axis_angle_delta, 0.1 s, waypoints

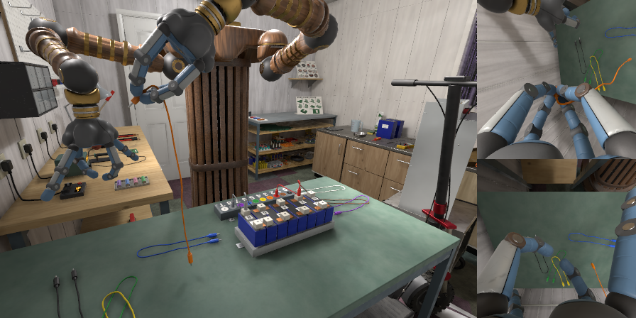R 514 -530 249, 0 0 -100, 62 79 0, 24, tips 0 -22 163, 146 0 158, 0 22 163, -145 0 158. L 721 -378 502, -2 -71 -71, -69 53 -50, 7, tips 0 13 179, 13 0 178, 0 -14 179, -13 0 179. Base. Camera 1236 -364 529, -89 32 -33, 34 94 1

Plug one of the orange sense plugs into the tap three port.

right position: 0.1 0.0 0.0; rotation: -0.28 0.05 0.96 0.6; gripper: 2.5; thumb: 0.0 0.0 0.0; index: 0.0 0.0 0.0; middle: 0.0 0.0 0.0; ring: -0.2 0.0 -0.1
left position: -0.3 2.2 -4.0; rotation: -0.94 -0.03 -0.33 0.3; gripper: 0.0; thumb: -0.3 -1.6 -1.0; index: -1.6 0.3 -1.0; middle: -0.2 1.7 -1.0; ring: 2.5 0.2 -1.6
base: 0.0 0.0 0.0
